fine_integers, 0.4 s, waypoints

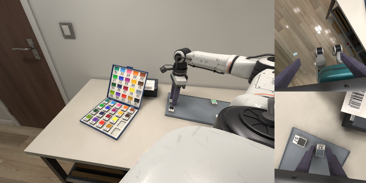R 269 -646 30, 0 0 -100, 55 -84 0, 40. L 288 100 318, 0 0 -100, 0 -100 0, 128. Base. Head -55 35. Camera 120 -72 477, 47 -67 -57, -82 -57 0
26949,-64646,2967,-30078,-8960,57,4015,28799,10036,31781,31411,17,-3,12800,0,0,0,-9600,6104

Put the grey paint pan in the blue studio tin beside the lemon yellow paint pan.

26946,-64653,2998,-30085,-8962,42,2284,28778,9950,31689,31410,17,-4,12800,-43,12,-2,-9583,6104
